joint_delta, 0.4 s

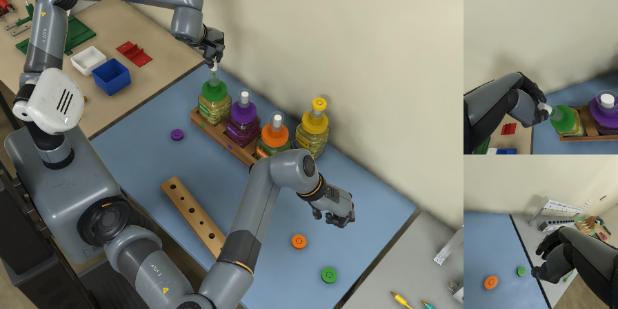R joints 112 112 -101 129 73 -84 82, 500 -419 250, -1 0 -100, 71 -70 -1, 26, tips 17 26 124, 25 68 124, 6 68 125, -13 40 66. L joints 132 67 -110 99 -87 79 -98, 559 139 284, 1 -1 -100, -87 -50 -1, 13, tips 16 -32 123, 25 -61 125, 6 -62 124, -14 -43 56. Torso joints 549. Base. Camera -1 -706 1207, 35 47 -81, 81 -58 1

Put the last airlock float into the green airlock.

R500500500500500500500499t500499500i500499500m500500500r500501499 L484497496513485485519487t501491497i500505498m500504498r500501501 B500500500
